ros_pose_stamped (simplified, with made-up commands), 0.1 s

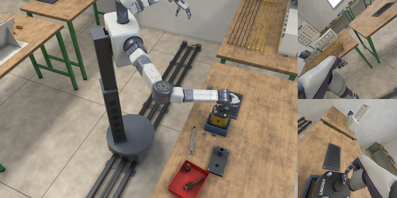R 515 -591 180, 7 3 -100, 91 41 8, 3, tips 15 34 123, 16 59 125, 7 44 65, -10 41 58, -21 41 52. L 645 425 217, 0 0 -100, -76 65 0, 96, tips 15 10 123, 21 -103 125, 4 -104 126, -13 -104 122, -29 -103 103. Base. Camera -216 -1457 1372, 19 66 -73, 95 -30 -3
right_pose: {position: {x: 0.5148, y: -0.5913, z: 0.1800}, orientation: {x: 0.544, y: 0.838, z: 0.033, w: 0.022}}
right_gripper: {position: 0.0026}
right_thumb: {thumb_x: 0.0149, thumb_y: 0.0339, thumb_z: 0.1234}
right_index: {index_x: 0.0158, index_y: 0.0593, index_z: 0.1252}
right_middle: {middle_x: 0.0066, middle_y: 0.0438, middle_z: 0.0652}
right_ring: {ring_x: -0.0096, ring_y: 0.0409, ring_z: 0.0576}
right_little: {little_x: -0.0214, little_y: 0.0408, little_z: 0.0525}
left_pose: {position: {x: 0.6454, y: 0.4250, z: 0.2171}, orientation: {x: -0.417, y: 0.909, z: -0.001, w: 0.002}}
left_gripper: {position: 0.0960}
left_thumb: {thumb_x: 0.0149, thumb_y: 0.0098, thumb_z: 0.1234}
left_index: {index_x: 0.0208, index_y: -0.1033, index_z: 0.1249}
left_middle: {middle_x: 0.0039, middle_y: -0.1044, middle_z: 0.1257}
left_ring: {ring_x: -0.0126, ring_y: -0.1037, ring_z: 0.1221}
left_little: {little_x: -0.0285, little_y: -0.1026, little_z: 0.1033}
base: {forward: 0.0000, left: 0.0000, turn_left: 0.000}

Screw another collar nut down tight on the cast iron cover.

right_pose: {position: {x: 0.5140, y: -0.5920, z: 0.1790}, orientation: {x: 0.611, y: 0.791, z: 0.031, w: 0.024}}
right_gripper: {position: 0.0000}
right_thumb: {thumb_x: 0.0182, thumb_y: 0.0627, thumb_z: 0.1106}
right_index: {index_x: 0.0215, index_y: 0.0286, index_z: 0.1097}
right_middle: {middle_x: 0.0066, middle_y: 0.0442, middle_z: 0.0635}
right_ring: {ring_x: -0.0097, ring_y: 0.0411, ring_z: 0.0571}
right_little: {little_x: -0.0212, little_y: 0.0411, little_z: 0.0519}
left_pose: {position: {x: 0.6455, y: 0.4248, z: 0.2170}, orientation: {x: -0.417, y: 0.909, z: 0.000, w: 0.002}}
left_thumb: {thumb_x: 0.0149, thumb_y: 0.0099, thumb_z: 0.1234}
left_index: {index_x: 0.0207, index_y: -0.1033, index_z: 0.1249}
left_middle: {middle_x: 0.0039, middle_y: -0.1045, middle_z: 0.1256}
left_ring: {ring_x: -0.0125, ring_y: -0.1038, ring_z: 0.1221}
left_little: {little_x: -0.0284, little_y: -0.1027, little_z: 0.1033}
